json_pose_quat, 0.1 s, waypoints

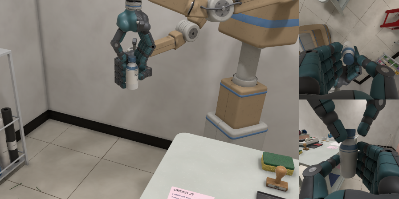R 682 59 159, 42 91 0, 91 -42 -1, 42, tips 0 -37 179, 43 31 184, 14 31 184, -14 31 184, -43 31 184. L 688 71 250, 0 0 -100, 100 -8 0, 44, tips 0 37 180, 43 -33 184, 14 -33 184, -14 -33 184, -43 -33 184. Camera 1120 1140 638, -39 -80 -45, -91 41 5
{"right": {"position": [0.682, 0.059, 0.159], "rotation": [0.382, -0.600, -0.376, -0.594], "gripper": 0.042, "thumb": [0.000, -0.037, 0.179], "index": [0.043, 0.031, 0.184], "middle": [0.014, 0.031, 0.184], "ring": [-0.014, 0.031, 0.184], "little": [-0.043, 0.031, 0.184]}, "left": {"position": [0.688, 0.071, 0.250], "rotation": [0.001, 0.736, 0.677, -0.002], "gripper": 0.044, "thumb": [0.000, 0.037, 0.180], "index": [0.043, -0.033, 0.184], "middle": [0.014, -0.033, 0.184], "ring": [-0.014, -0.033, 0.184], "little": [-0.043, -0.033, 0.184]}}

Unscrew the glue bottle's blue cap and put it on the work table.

{"right": {"position": [0.682, 0.059, 0.158], "rotation": [0.382, -0.600, -0.377, -0.594], "gripper": 0.028, "thumb": [0.000, -0.012, 0.172], "index": [0.043, 0.019, 0.180], "middle": [0.014, 0.019, 0.180], "ring": [-0.014, 0.019, 0.180], "little": [-0.043, 0.019, 0.180]}, "left": {"position": [0.688, 0.070, 0.249], "gripper": 0.034, "thumb": [0.000, 0.033, 0.180], "index": [0.043, -0.027, 0.184], "middle": [0.014, -0.027, 0.184], "ring": [-0.014, -0.027, 0.184], "little": [-0.043, -0.027, 0.184]}}
